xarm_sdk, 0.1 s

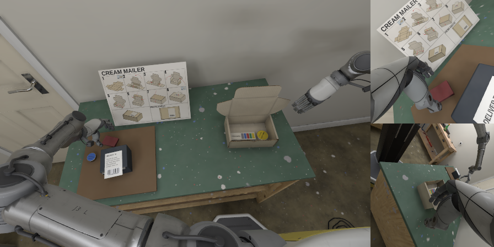R 601 -252 166, 25 9 -96, -50 86 -4, 45, tips 14 20 134, 25 81 136, 7 81 135, -11 82 131. L 574 665 75, 2 -1 -100, -95 30 -2, 79, tips 11 -3 134, 25 -98 135, 6 -98 135, -11 -99 131. Base. Camera 133 251 823, 54 3 -84, -4 -100 -6
right.set_servo_cartesian([600.9, -252.3, 166.0, -177.4, 15.1, -149.1])
right.set_gripper_position(371)
right.move_thumb(13.5, 19.9, 134.1)
right.move_index(24.5, 81.3, 135.6)
right.move_middle(6.6, 81.5, 135.2)
right.move_ring(-11.0, 82.0, 131.2)
left.set_servo_cartesian([573.5, 665.2, 75.1, -178.7, -0.4, -107.6])
left.set_gripper_position(646)
left.move_thumb(10.8, -3.3, 134.0)
left.move_index(24.9, -98.2, 135.5)
left.move_middle(6.2, -98.3, 135.4)
left.move_ring(-11.0, -98.6, 131.4)
base.move(0.0, 0.0, 0.0)

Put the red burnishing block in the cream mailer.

right.set_servo_cartesian([601.6, -251.5, 165.7, -177.4, 15.0, -149.1])
right.set_gripper_position(373)
right.move_thumb(14.0, 20.0, 134.2)
right.move_index(24.9, 81.8, 135.6)
right.move_middle(6.6, 81.8, 135.2)
right.move_ring(-11.0, 82.6, 131.2)
left.set_servo_cartesian([574.7, 665.9, 35.6, -178.6, -0.3, -107.6])
left.set_gripper_position(586)
left.move_thumb(11.8, -7.1, 134.0)
left.move_index(24.9, -93.5, 135.5)
left.move_middle(6.3, -93.5, 135.4)
left.move_ring(-11.0, -93.8, 131.4)
base.move(0.0, 0.1, 0.0)
